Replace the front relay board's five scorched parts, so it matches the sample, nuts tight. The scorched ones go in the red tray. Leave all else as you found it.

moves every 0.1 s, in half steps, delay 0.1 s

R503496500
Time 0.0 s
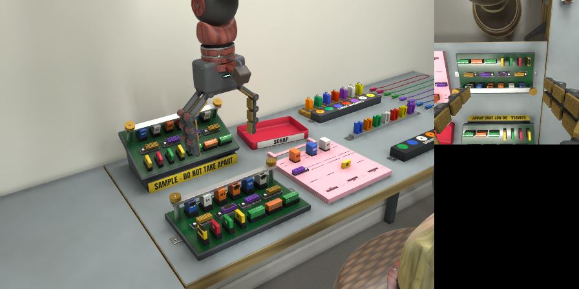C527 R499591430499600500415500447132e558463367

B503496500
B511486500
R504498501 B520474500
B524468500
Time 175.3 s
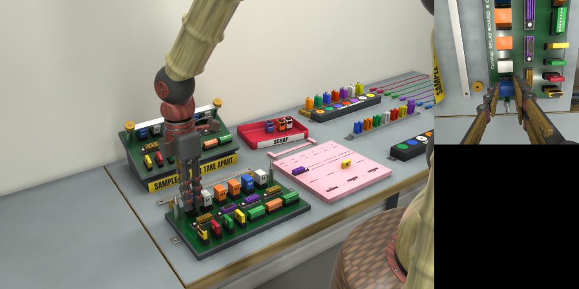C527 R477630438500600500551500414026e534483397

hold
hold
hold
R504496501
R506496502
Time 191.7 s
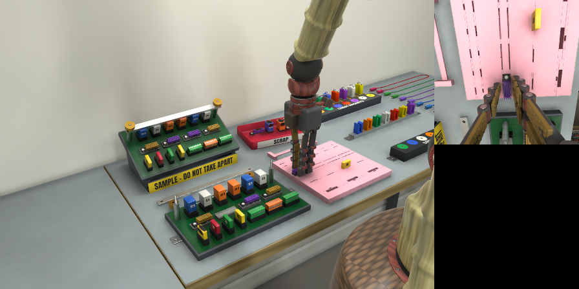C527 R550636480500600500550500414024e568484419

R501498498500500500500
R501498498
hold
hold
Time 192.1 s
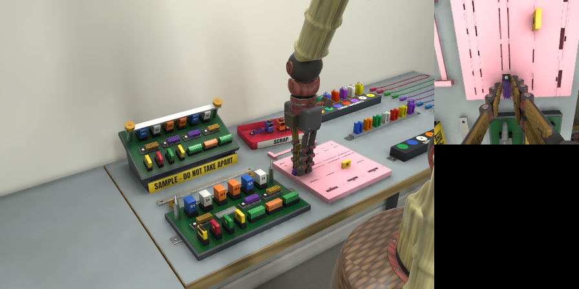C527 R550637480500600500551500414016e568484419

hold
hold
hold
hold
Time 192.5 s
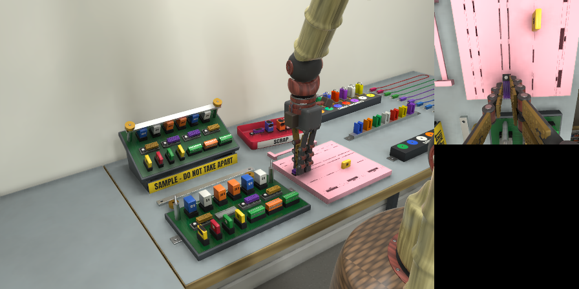C527 R550636480500600500551500414012e568484419

R501488498
R501474498
R498448496500502500500
R495426491500508500500
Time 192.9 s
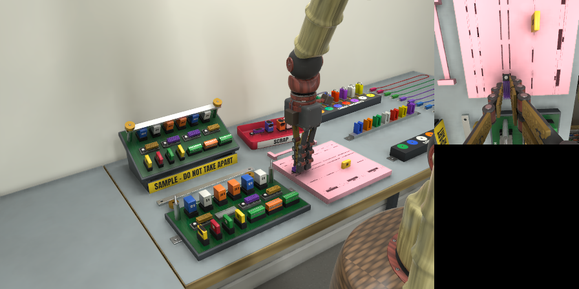C527 R550634480500600500551500414012e568483418

R481416482500528500500
R463426466500558500500
R447446454500584500500
R443464450500600500500
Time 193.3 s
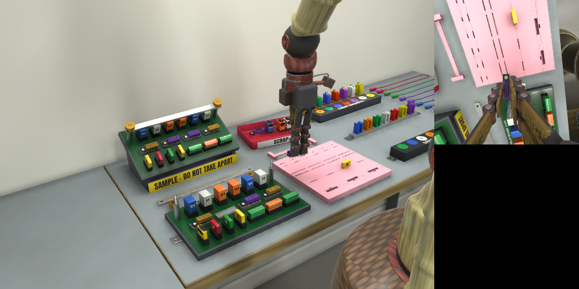C527 R545619475500600501526501403012e569475408

R443478450498606499500
R444488451499608502500
R446494453499610502500
R446498453499610502500
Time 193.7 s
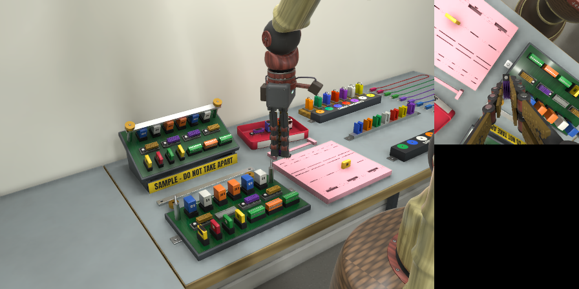C527 R533615466500600501455501411012e566471400

R444500451500610500500
R444502451500608500500
R445506450502608501500
R447510451500610503500
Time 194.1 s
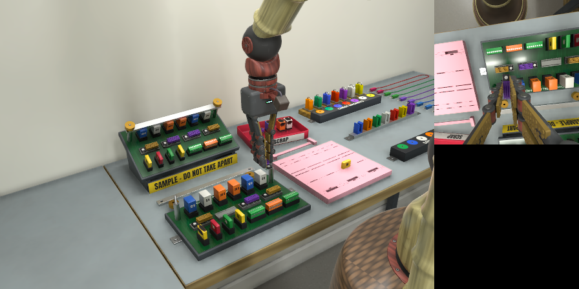C527 R521616456501600500406501466012e561471396

R447512451500610503500
R447514454499610502500
R446520453500608500500
R444528451500608500500
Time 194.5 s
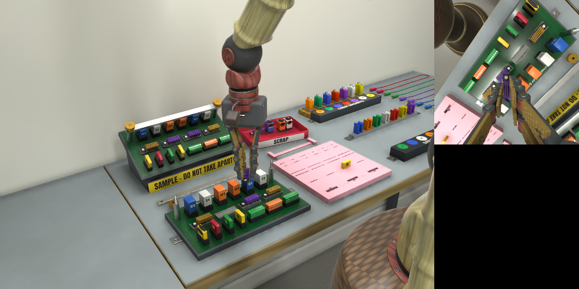C527 R510619447501600500408501540012e556471393

R447538451502594501500
R453550456500570503500
R468552470500542503500
R485542486
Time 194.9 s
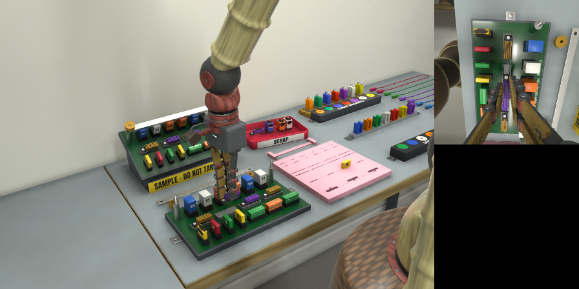C527 R499628437501600500445501584012e548475394

R500526497
hold
hold
R504496498500502500500
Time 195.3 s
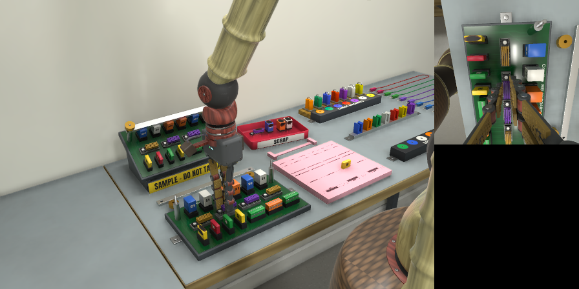C527 R498633437500600500449500586012e544479396

hold
hold
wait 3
R504496501
hold
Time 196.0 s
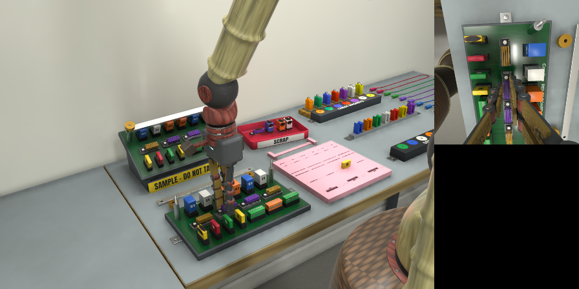C527 R498633437501600500449500586012e544479396

hold
hold
R501496498
R500498497
hold
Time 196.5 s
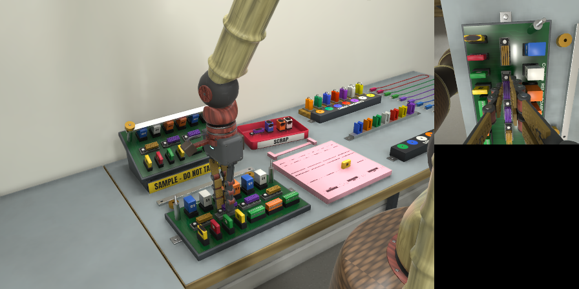C527 R499633437501600500449500586012e544479396

R501502498
R503504500
R504510498
R504512498
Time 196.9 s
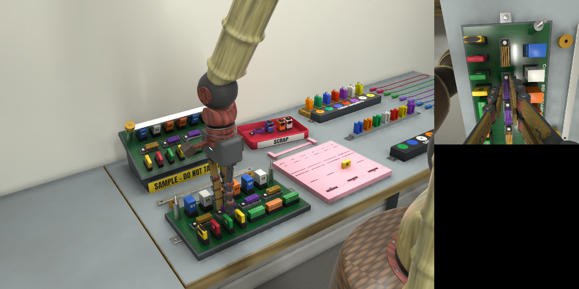C527 R498634436501600500449501586012e544479396

R505514496
R506518495
R509524495
R511532493498500499500
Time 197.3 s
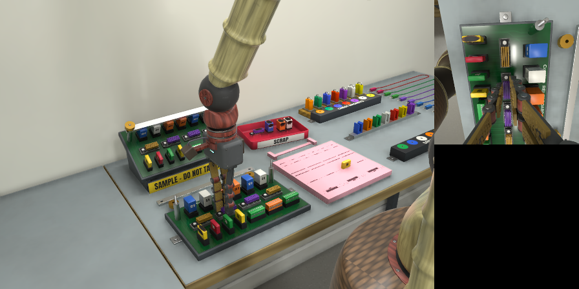C527 R498635437499600500449499586012e543480397

R512538491
hold
hold
R509524495
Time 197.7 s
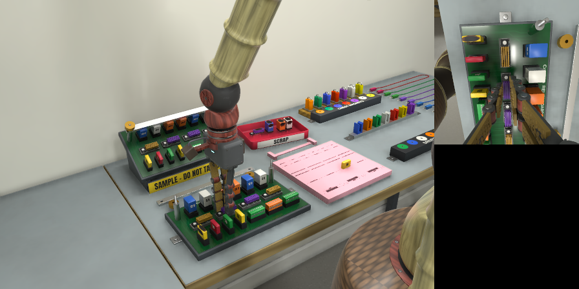C527 R498635437499600501449499586012e543480397

R505510496
R505500496
R504494498
R504492498
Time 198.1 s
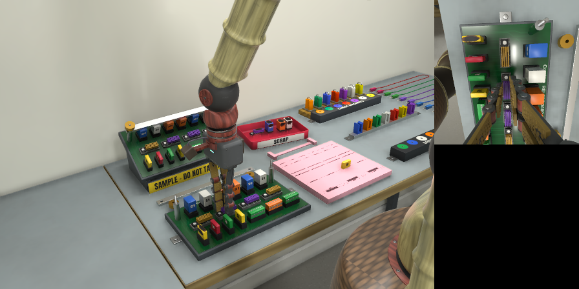C527 R498635437500600500449500586012e543480397

hold
hold
R504496498500500500500
hold
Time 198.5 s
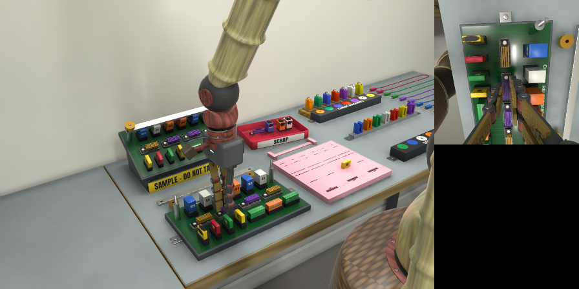C527 R498635437500600500449500586012e544480396

hold
hold
R504496498500500500510
R504496498500500500507
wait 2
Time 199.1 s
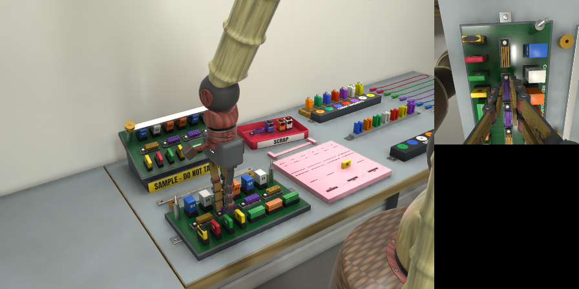C527 R498635437499600500449499586012e544479396

hold
hold
R500488500
R501468498500496500500
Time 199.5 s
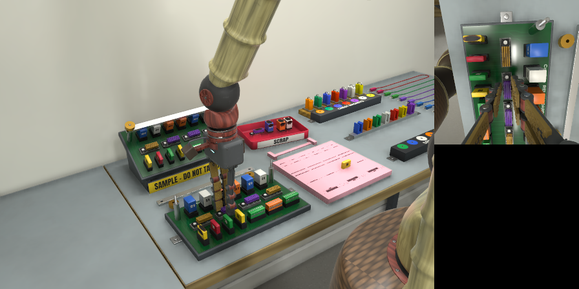C527 R498635436500600500449500586019e544479396

R498446493500482500500
R492438481500450500500
R483444469500422500500
R479458458498404499500
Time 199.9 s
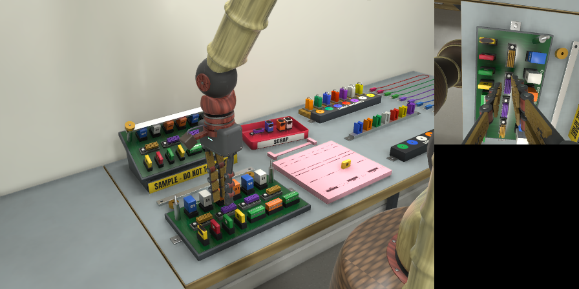C527 R497625434500600500432499573019e547475392

R474468455498400499500
R473478451498398499500
R472484448497398500500
R473494446497398500500
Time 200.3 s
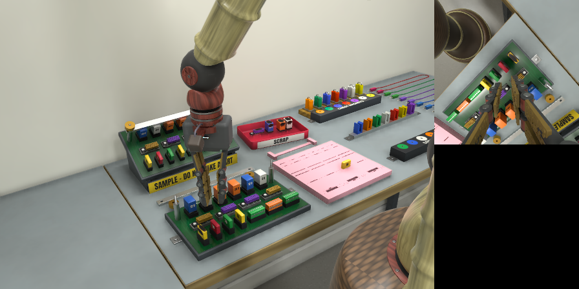C527 R491620425500600501401500512019e548472385

R475504450499406502500
R478522457499426502500
R485536468497450500500
R492550484497476500500
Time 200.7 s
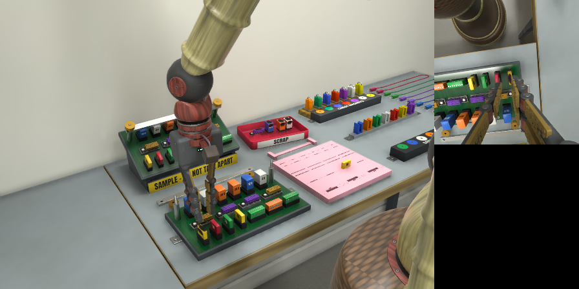C527 R486622415500600500411500455019e546472382

R499552494500492500500
R504542498
R504524498
hold
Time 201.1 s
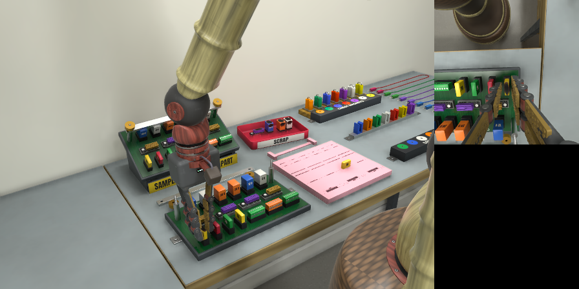C527 R485632414501600500414501449019e539477384

hold
hold
hold
R502498501499500502481
hold
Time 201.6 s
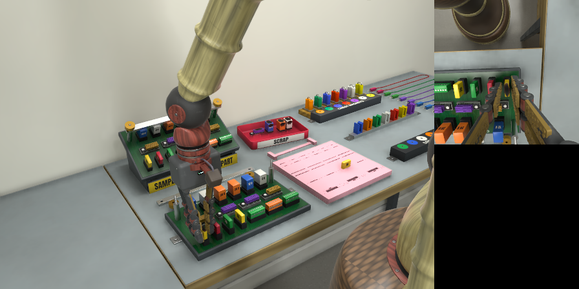C527 R485633414501600500414501449019e538478385

R503496500
hold
hold
hold
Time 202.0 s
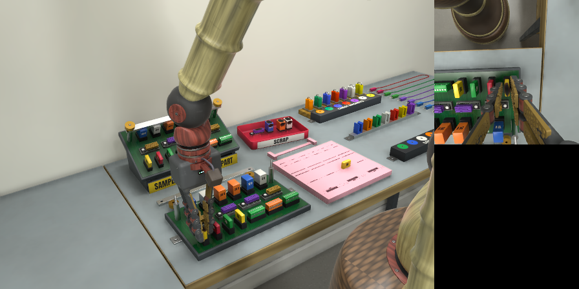C527 R485633414500600500414500449013e538478385

hold
hold
hold
hold
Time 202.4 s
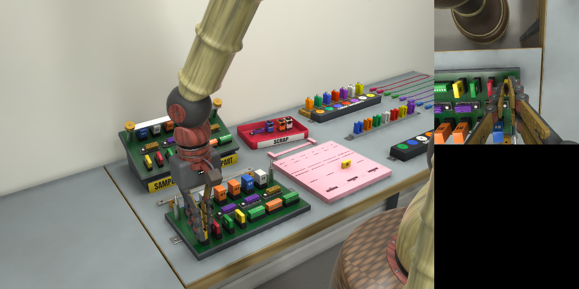C527 R485633414500600500414500449008e538478385

hold
R503488500
R503478500
R503460500
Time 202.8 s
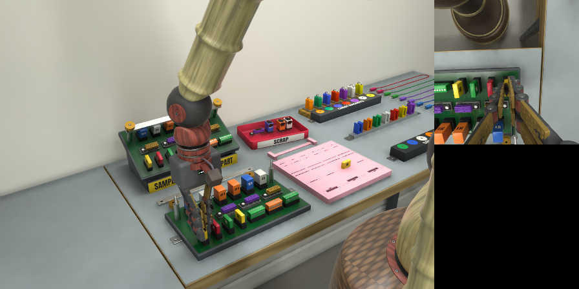C527 R485633414500600500414500449007e539478385

R504442501
R509432512
R520448526
R533468556501494498500
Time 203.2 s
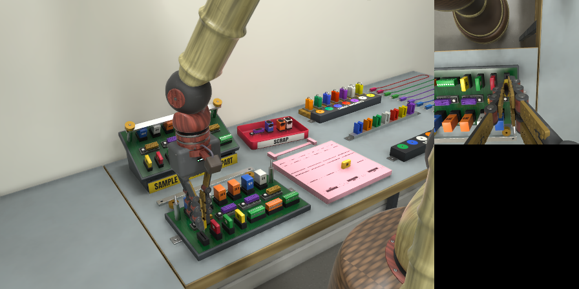C527 R486624415500600500414500449007e544473382

R543476584501490498500
R555482601500482500500
R561484604500476500500
R564486603501468498500
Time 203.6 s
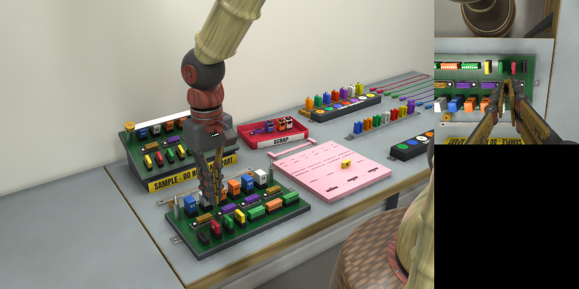C527 R493619429499600499418499443007e549472387

R561488604501464498500
R561492604501460498500
R563496605501460498500
R563496605503460500500
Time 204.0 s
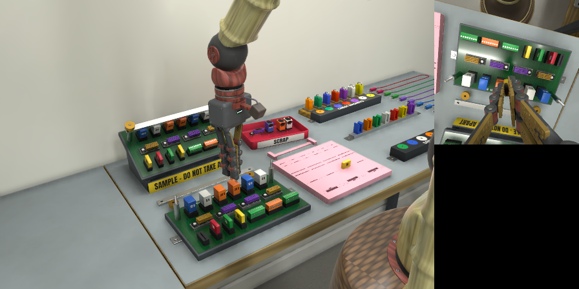C527 R505617450500600499433499426007e553473396

R563496605503460500500
R563496605503460500500
R562498606501460498500
R560500605501460498500
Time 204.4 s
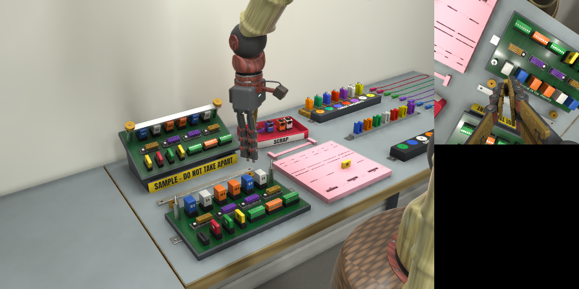C527 R517617471499600499456499410007e557476406

R560500605503460500500
R561500604503460500500
R561502604503462500500
R561502604501462498500
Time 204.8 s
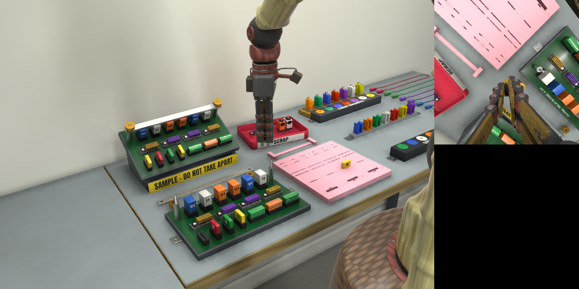C527 R528617493500600499482499402007e560481418

R560504605500460500500
R560504605502460501500
R558506604502462501500
R560506602503466500500
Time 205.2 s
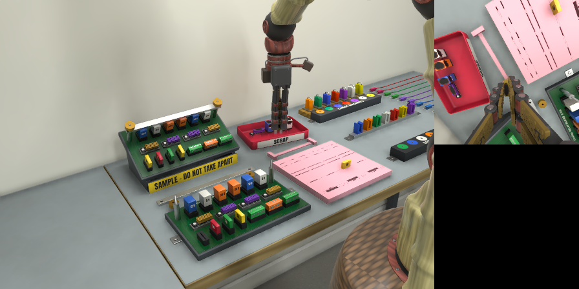C527 R540618514500600499509499400007e565489432

R558510601503472500500
R555512596503478500500
R549516587503486500500
R536518564503492500500
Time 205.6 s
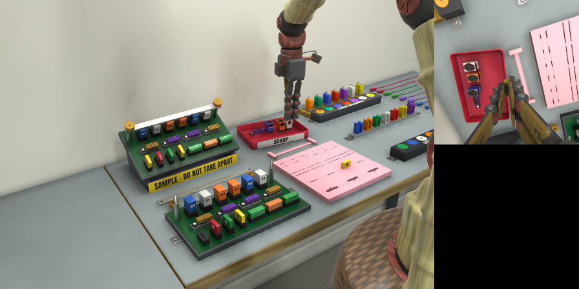C527 R552620535499600499529499404007e569500445

R524520541
R509512517
hold
hold
